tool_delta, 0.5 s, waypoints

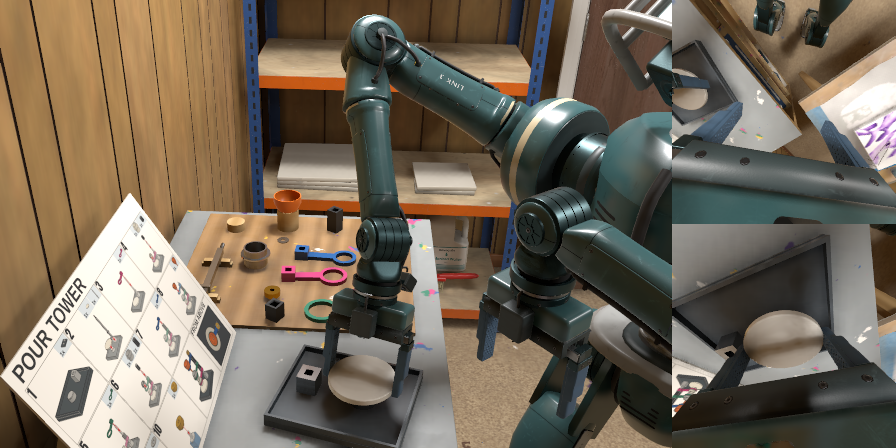R 47 697 794, -12 95 -28, 91 -1 -42, 97. L 228 556 638, 0 100 0, 60 0 -80, 110. Base. Camera 754, 1 49 87, 100 -1 0

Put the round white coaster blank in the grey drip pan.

R503500507501499500490 L500500500 B500500500
